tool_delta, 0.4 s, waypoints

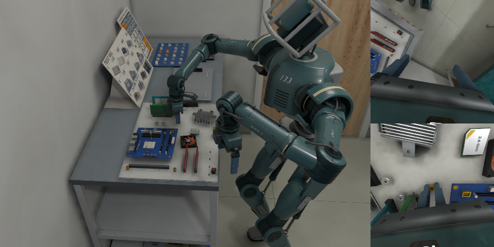R -78 1044 1366, 0 100 0, 10 0 -99, 13. L 102 802 843, 0 100 0, 25 0 -97, 110. Base. Camera 1916, -3 62 79, 100 4 0

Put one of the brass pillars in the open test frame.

R500500494500500500487 B500500500
